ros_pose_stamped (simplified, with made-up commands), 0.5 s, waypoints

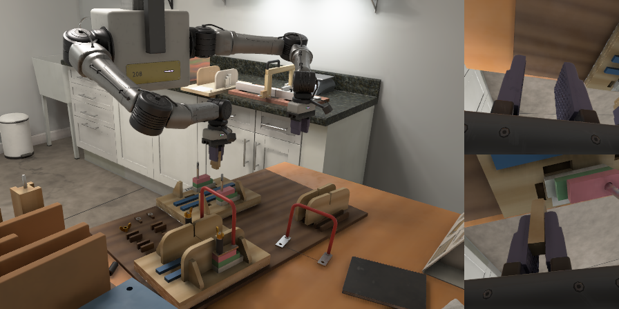R 288 130 149, 8 -10 -99, 8 -99 10, 11. L 438 390 249, 0 0 -100, 8 -100 0, 33. Base. Camera 1436 -668 698, -74 56 -36, 60 80 3
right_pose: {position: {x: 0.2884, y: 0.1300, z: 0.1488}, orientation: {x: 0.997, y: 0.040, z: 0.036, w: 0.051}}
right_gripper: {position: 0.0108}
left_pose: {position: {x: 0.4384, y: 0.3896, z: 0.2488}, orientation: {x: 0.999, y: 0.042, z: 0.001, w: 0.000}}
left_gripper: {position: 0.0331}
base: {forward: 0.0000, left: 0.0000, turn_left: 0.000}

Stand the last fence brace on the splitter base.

right_pose: {position: {x: 0.2878, y: 0.1300, z: 0.1009}, orientation: {x: 0.997, y: 0.041, z: 0.037, w: 0.049}}
right_gripper: {position: 0.0000}
left_pose: {position: {x: 0.4383, y: 0.3898, z: 0.2490}, orientation: {x: 0.999, y: 0.042, z: 0.001, w: 0.000}}
base: {forward: -0.0001, left: 0.0000, turn_left: 0.000}
